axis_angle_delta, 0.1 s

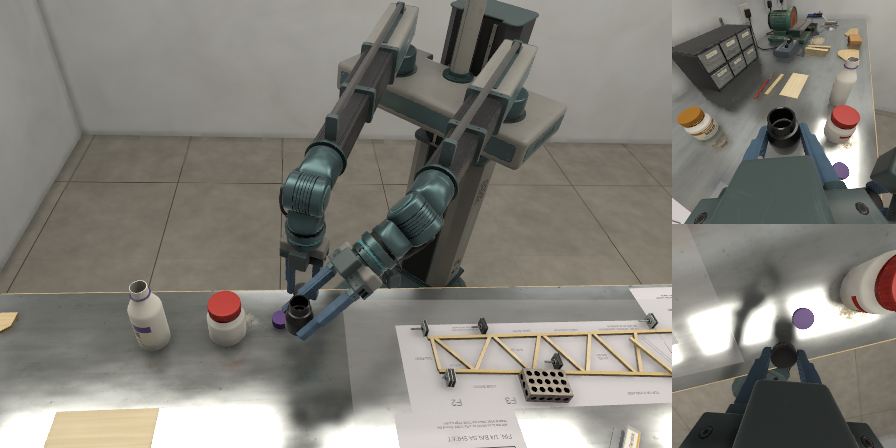R 767 157 51, 1 -1 -100, 42 -91 1, 36. L 881 253 159, 79 -27 -55, -33 -95 -1, 43. Camera 1209 564 772, -59 -45 -67, -65 75 6

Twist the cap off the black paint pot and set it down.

right position: 0.0 0.0 -2.1; gripper: 3.4
left position: 0.0 0.0 -2.0; gripper: 3.3
